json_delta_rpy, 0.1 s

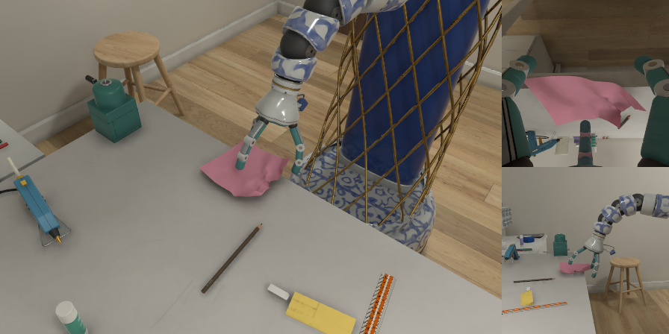R 601 -27 13, 40 -1 -91, 49 85 20, 133, tips 0 -75 147, 64 37 147, -65 37 147. Camera 1129 370 618, -56 -46 -69, -64 77 1

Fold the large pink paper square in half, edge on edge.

{"arm": {"position": {"x": 2.9, "y": -0.2, "z": -5.4}}}
